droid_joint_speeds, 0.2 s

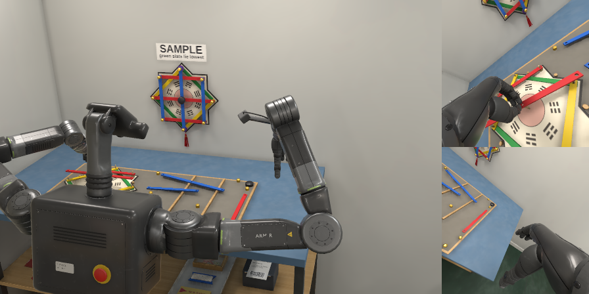R joints 104 80 -29 112 -86 115 -150, 365 -412 277, 0 0 -100, 100 0 0, 96, tips 15 -12 123, 21 106 124, 4 106 125, -13 107 122, -28 104 102. L joints 129 64 -110 104 75 -63 48, 579 327 76, 0 -1 -100, -100 -5 0, 0, tips 15 -41 123, 23 -53 124, 6 -57 125, -10 -42 56, -22 -42 51. Torso joints 138. Base. Camera -836 -599 853, 88 27 -39, 28 -96 -3

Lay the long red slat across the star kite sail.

[0.00, 0.00, 0.00, 0.00, 0.00, 0.00, 0.00, 0.00, 0.000, 0.000, 0.000, 0.000, 0.000, 0.000, 0.000, 0.000, 0.000, 0.000, 0.000, 0.000, 0.000, 0.000, 0.000, -0.07, 0.05, -0.02, 0.00, -0.06, 0.07, 0.03, 1.00, 0.000, 0.000, 0.000, 0.000, 0.000, 0.000, 0.000, 0.000, 0.000, 0.000, 0.000, 0.000, 0.000, 0.000, 0.000, 0.000, 0.000, 0.000, 0.00]
